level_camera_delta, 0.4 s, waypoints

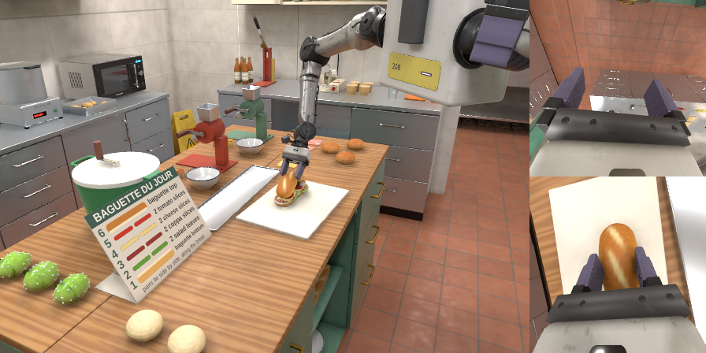R 90 618 1386, -34 73 -59, -87 0 50, 51. L 285 68 522, -15 99 4, 53 5 85, 94. Base. Camera 732, 0 41 91, 100 1 0

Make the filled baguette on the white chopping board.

R500534500500500500531 L500500500 B500500500
